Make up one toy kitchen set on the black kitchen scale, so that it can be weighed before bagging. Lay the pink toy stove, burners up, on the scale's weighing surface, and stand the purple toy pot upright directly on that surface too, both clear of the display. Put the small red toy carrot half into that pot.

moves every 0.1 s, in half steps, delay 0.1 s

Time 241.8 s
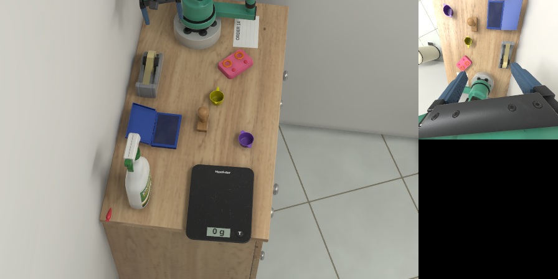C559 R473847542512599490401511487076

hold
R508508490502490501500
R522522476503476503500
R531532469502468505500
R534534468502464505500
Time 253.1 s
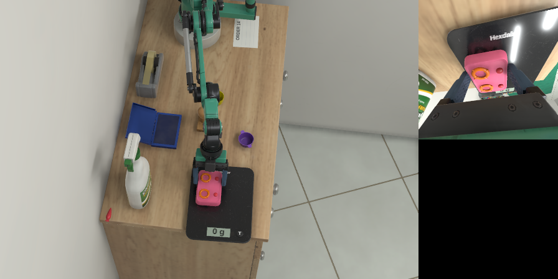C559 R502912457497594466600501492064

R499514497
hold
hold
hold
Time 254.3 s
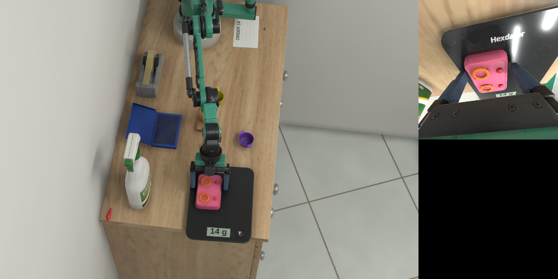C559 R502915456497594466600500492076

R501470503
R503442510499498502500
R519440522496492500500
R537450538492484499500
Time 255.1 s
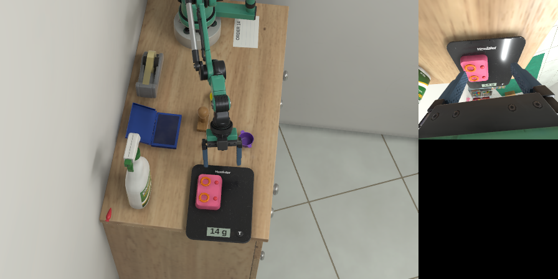C559 R512903469505591458600499508076

R548520574484472498500
R545526577482474497500
R540528575486476497500
R532526566490480498500
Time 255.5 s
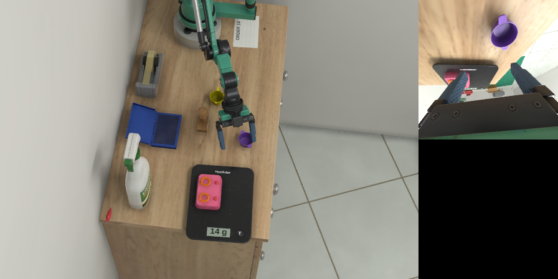C559 R523907486516584448596500529076

R519516539494488500500
R506506513
hold
hold
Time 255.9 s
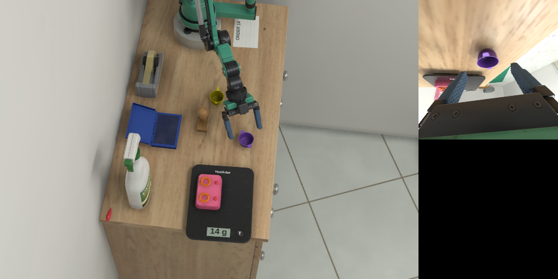C559 R527911495522581445592501538076

R500500500
hold
R501512496501500498479
R506530490501502498500
R508540486
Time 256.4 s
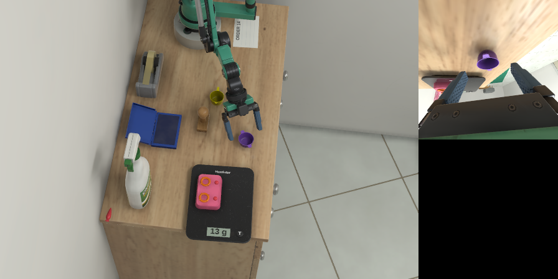C559 R527913495523581446592500538076

R505536487
R504524491
hold
R500502500
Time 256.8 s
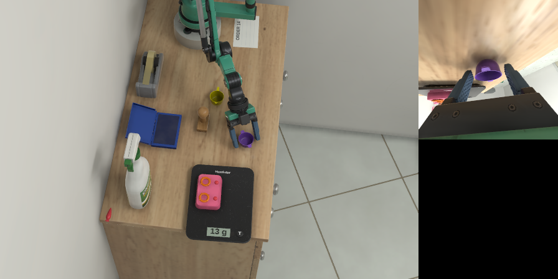C559 R529919492522581445593500538055

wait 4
R500500500500500500497
hold
hold
hold
R500500500500500500497
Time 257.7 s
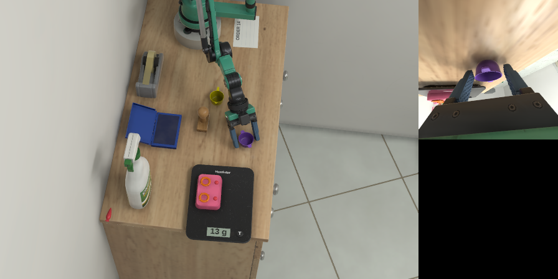C559 R528919492522581446593500538052

hold
R500500500500500500497
hold
R500500500500500500497
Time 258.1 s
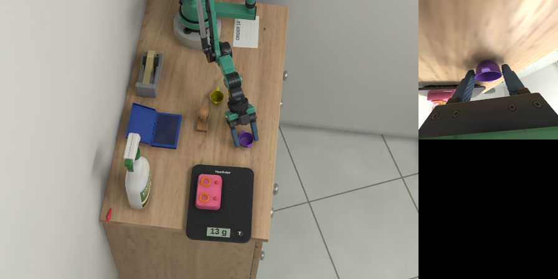C559 R528919492522581446593500538046

hold
R500500500500500500497
hold
R499488502
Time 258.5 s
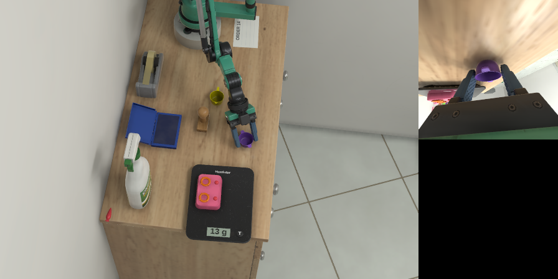C559 R528919492522581446593500538042

R495464507500502500497
R493448491502506501500
R491444456502516501500
R488454427500524500500
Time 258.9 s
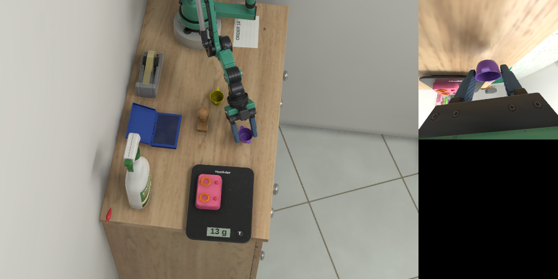C559 R527911490520582446594500534041

R487470411500528500500
R485482406500528500500
R482490403498530499500
R480494407498528499500
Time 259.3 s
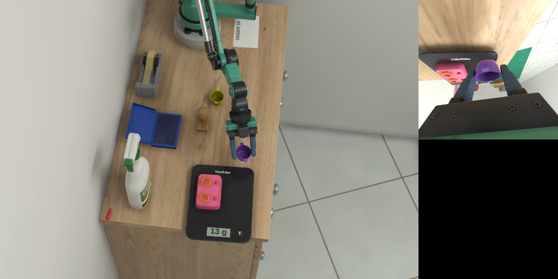C559 R525905471508582443599500514041

R479498415498524499500
R483502440498516499500
R491502473497508501500
hold
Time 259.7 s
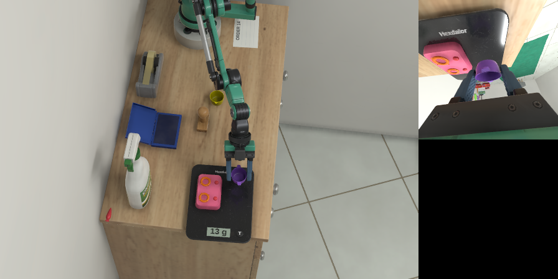C559 R521904456500581442600499499041

hold
R501522498
R501540496
R500542494
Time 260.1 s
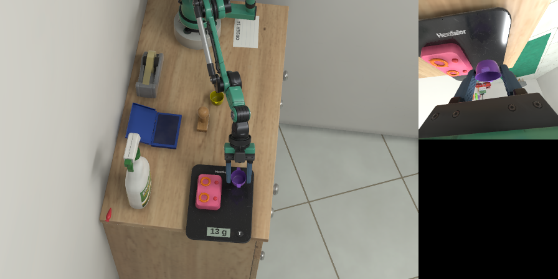C559 R521907455499581441600500498041

R501534492
R500526494
R500518496
hold
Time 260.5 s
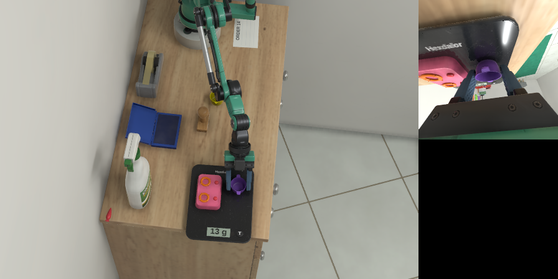C559 R521914454499581441600500498041

R501502498
hold
hold
R500500500501500498511
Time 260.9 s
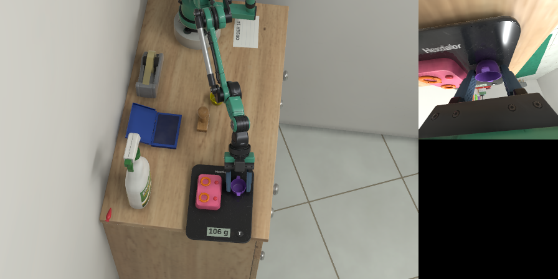C559 R521915454499581441600500498041

hold
R500502500500500500500
hold
hold
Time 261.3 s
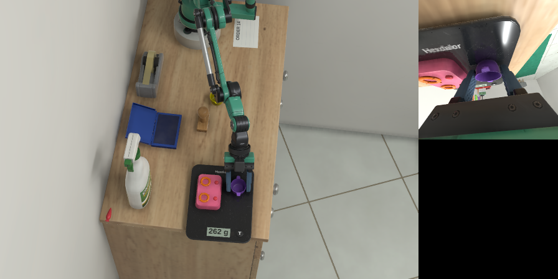C559 R521915454500581441600499498050

hold
hold
hold
R500470506
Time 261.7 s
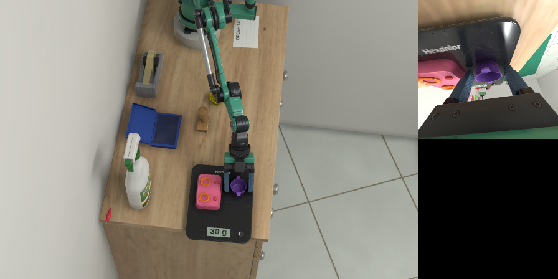C559 R521915454500581441600499498052

R496440516
R483432532504502500500
R468438550510502502500
R452456563515504501500
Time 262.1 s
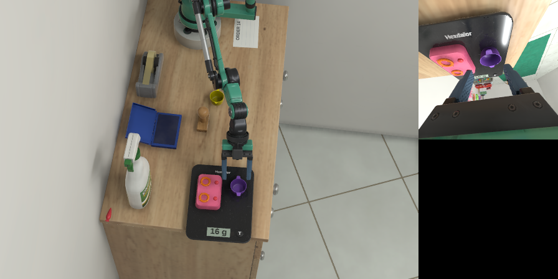C559 R519903459499582443600500498052

R439472571519508501500
R435484574520508499500
R434492575520508499500
R432498577520510497500
